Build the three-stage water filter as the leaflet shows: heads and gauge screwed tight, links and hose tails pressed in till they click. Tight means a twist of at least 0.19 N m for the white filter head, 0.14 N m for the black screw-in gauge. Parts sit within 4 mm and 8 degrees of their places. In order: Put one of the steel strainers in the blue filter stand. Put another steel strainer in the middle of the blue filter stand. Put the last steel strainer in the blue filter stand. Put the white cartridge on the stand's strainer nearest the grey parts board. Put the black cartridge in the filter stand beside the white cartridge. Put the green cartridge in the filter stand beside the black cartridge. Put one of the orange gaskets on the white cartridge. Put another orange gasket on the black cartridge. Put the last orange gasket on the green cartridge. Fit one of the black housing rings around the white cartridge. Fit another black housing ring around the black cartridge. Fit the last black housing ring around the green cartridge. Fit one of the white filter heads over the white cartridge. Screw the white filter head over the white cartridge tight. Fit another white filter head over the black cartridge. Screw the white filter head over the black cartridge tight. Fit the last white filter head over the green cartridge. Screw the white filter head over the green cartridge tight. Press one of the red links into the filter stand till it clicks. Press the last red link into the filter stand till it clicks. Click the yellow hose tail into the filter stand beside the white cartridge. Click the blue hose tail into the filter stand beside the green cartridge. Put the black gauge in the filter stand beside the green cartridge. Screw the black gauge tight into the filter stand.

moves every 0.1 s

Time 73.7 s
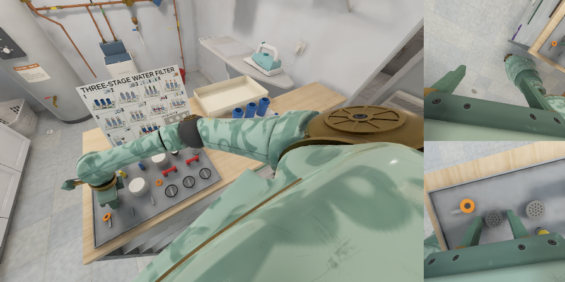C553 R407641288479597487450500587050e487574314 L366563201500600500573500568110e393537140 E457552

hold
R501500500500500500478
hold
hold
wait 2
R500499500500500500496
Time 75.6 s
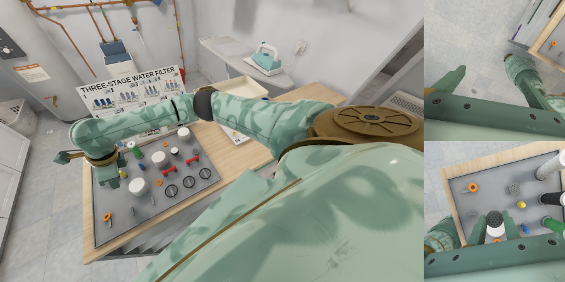C553 R419615298478597488450500587031e498562332 L366563201500600500573500568110e393538140 E457552

R539474531
R541479532500500499500
R542482533
R543486534
R543488534501499499500
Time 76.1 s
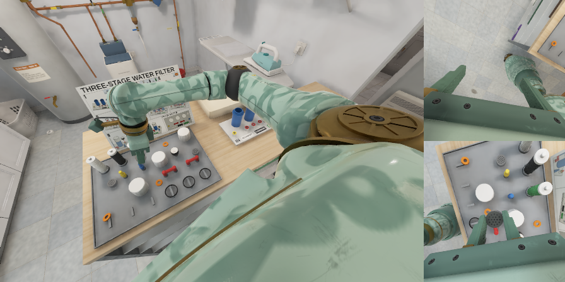C553 R438605312478597488451500587031e520555345 L366563201500600500573500568110e393537140 E457552

R543489534
R543491535
R544493535
R544494535
R544496535
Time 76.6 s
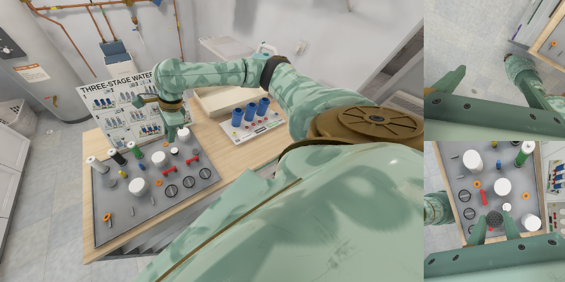C553 R463600332478597488450500587031e546551349 L366563201500600500573500568110e393537140 E457552

R544497535
R544498535
R544498535501501500500
R544500535
R543501535
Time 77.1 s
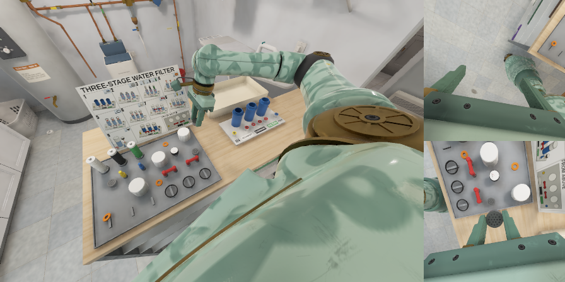C553 R486599350478597488450500587031e569547345 L366563201500600500573500568110e393537140 E457552

R543502535500500499500
R543503535
R543504535
R543505535
R542505535
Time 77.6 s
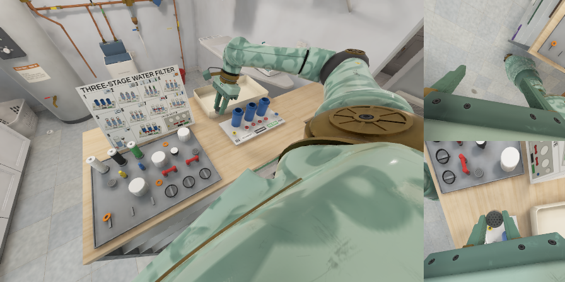C553 R508601369478597487450500587031e582544339 L366563201500600500573500568110e393538140 E457552

R542507535
R542510535
R539513533
R529516526
R516517517
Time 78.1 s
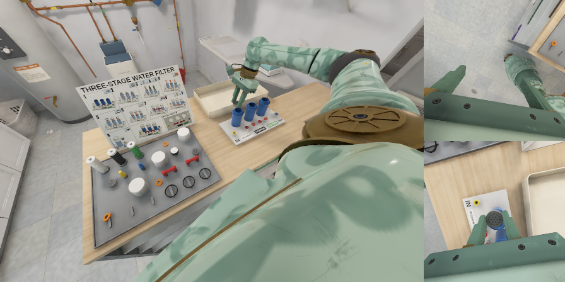C553 R529607386478597487450501587031e585544337 L366563201500600500573500568110e393537140 E457552

R506512508
hold
R500500500
hold
R501500499
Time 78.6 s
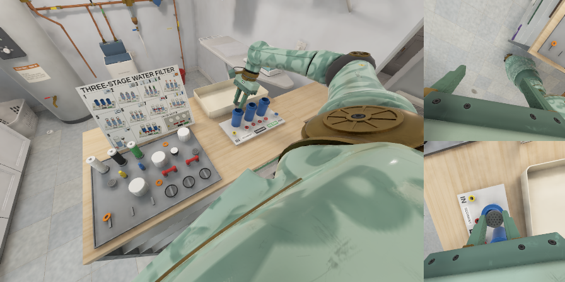C553 R530610388478597487450500587031e585545337 L366563201500600500573500568110e393537140 E457552

R503505497
R506510496499500500500
R505512497
R502511499
R500507499
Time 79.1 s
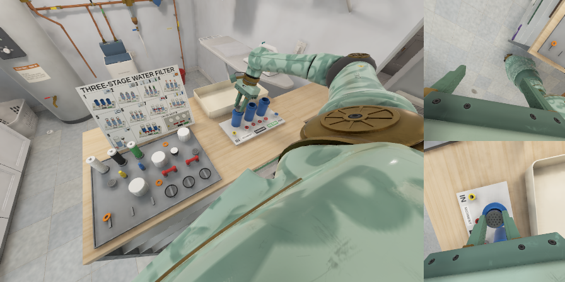C553 R532615387478597486450501587031e585545337 L366563201500600500573500568110e393537140 E457552

hold
hold
hold
hold
R500500500500500500512
hold
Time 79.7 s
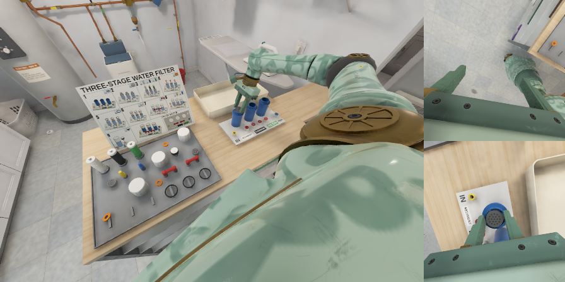C553 R532615386478597487450501587043e585545337 L366563201500600500573500568110e393537140 E457552

hold
hold
hold
hold
R487492492
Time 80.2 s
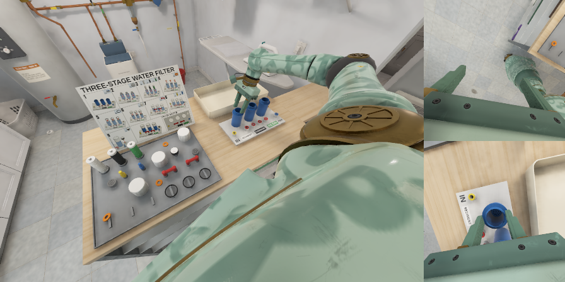C553 R532615386478597487450501587043e585545337 L366563201500600500573500568110e393537140 E457552

R473486484500501501500
R462486476500502501500
R457490473499502501500e491499506
R454493471499502501500
R454495471499503502500
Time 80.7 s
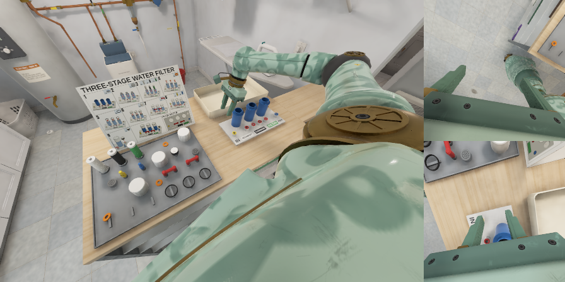C553 R513610375477596487453501588043e582545339 L366563201500600500573500568110e393537140 E457552

R454496470499503502500
R454496471499502502506
R453498471499502502500
R453499471499502502500
R453499471499503502500
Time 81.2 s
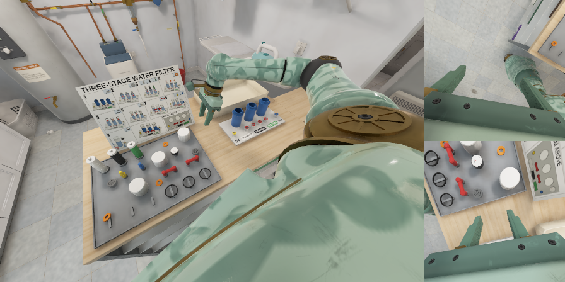C553 R490609361474596487457500590049e571550344 L366563201500600500573500568110e393537140 E457552

R454500471499503502500
R454501471499502502500
R454501471499502502500e462507507
R454501471499503501500e460506506
R454502471499503502500e458507503
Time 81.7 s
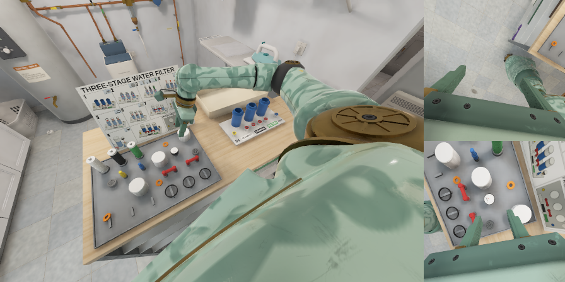C553 R463609345471595487462501593049e551554348 L366563201500600500573500568110e393537140 E457552

R454503471500502502500
R454503471500502502500
R454505471499503502500
R454506471499503502500
R454507471500502502500
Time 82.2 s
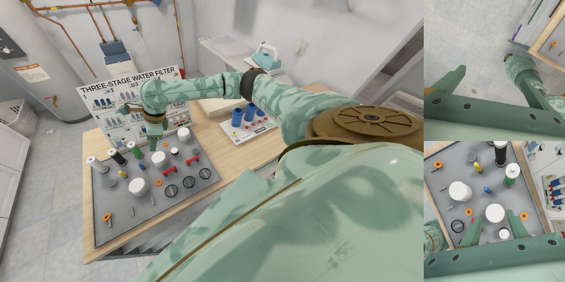C553 R438612330468594488466501594049e528559346 L366563201500600500573500568110e393537140 E457552

R455508471500502502500
R455510472499503502500
R455512472499503502500
R456514472500503502500
R457517473500503502500
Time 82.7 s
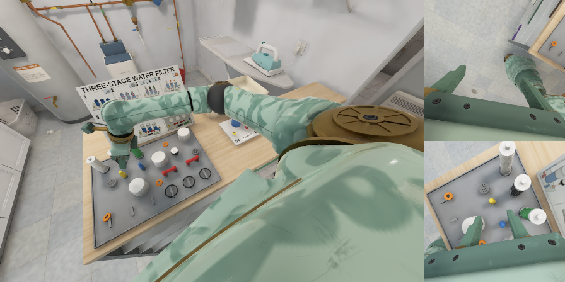C553 R414618315465593489471500596049e504563336 L366563201500600500573500568110e393537140 E457552

R459522475500503502500
R463527477500502502500
R473530483
R484529491500501501500
R494519497
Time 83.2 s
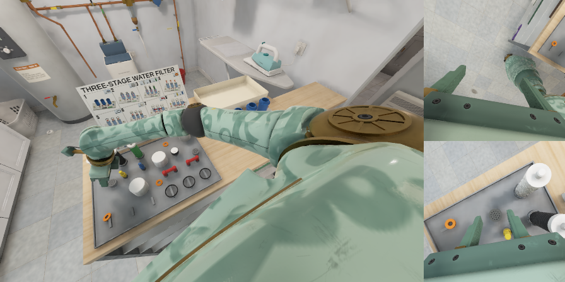C553 R397631305463592490473500596049e489570319 L366563201500600500573500568110e393537140 E457552

hold
hold
hold
R501507501
R502514500
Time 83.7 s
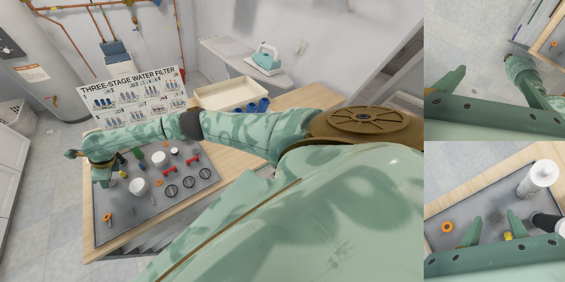C553 R397634305463592490474500597049e488571318 L366563201500600500573500568110e393538140 E457552

R502515500500501501500
R501513500
R501510501
R501506500
R501503500
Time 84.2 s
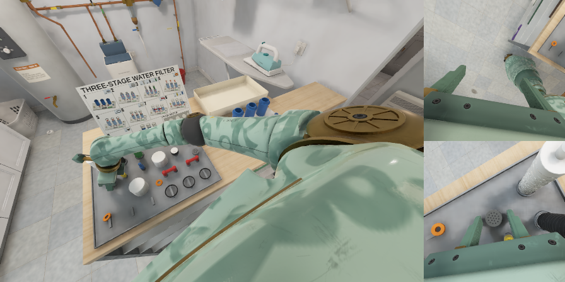C553 R397640305462592490475500597049e489574316 L366563201500600500573500568110e393538140 E457552

hold
hold
R500500500501500500479
hold
hold
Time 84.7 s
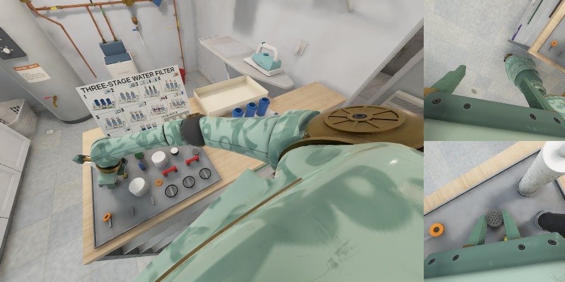C553 R397641305462592491475499597032e489574316 L366563201500600500573500568110e393538140 E457552

hold
R501499500500500500495
hold
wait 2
R500496500
R500490500
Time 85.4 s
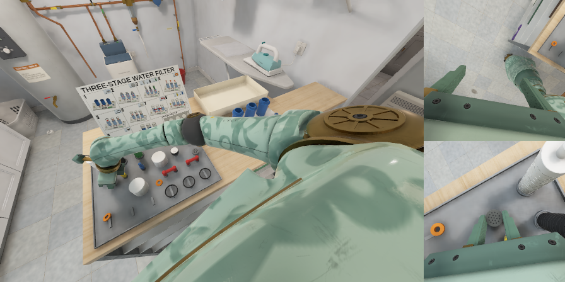C553 R397640305462592491475499597032e489574316 L366563201500600500573500568110e393538140 E457552

R502476501
R505463503e505482519
R510453506
R516450509
R524452514
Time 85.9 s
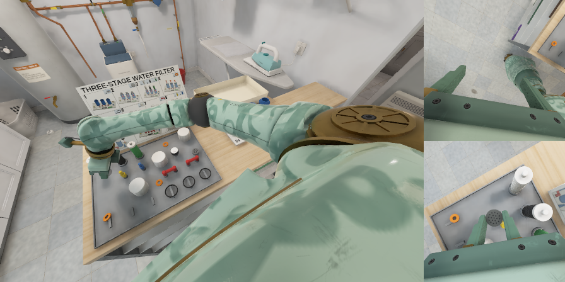C553 R401621307461592491475499597032e493565327 L366563201500600500573500568110e393538140 E457552

R530456518
R535462521
R539467524
R542472525
R544477526500499499500
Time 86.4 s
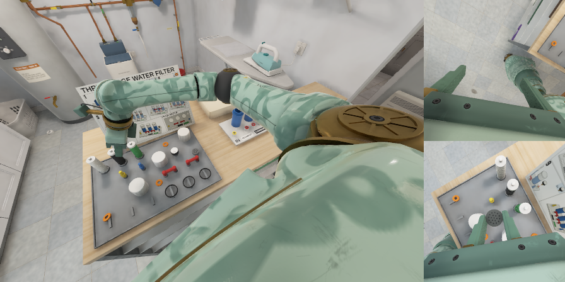C553 R422601319461592491475499597032e511556342 L366563201500600500573500568110e393538140 E457552

R546481528
R546484529
R547487529
R548490528
R548492529
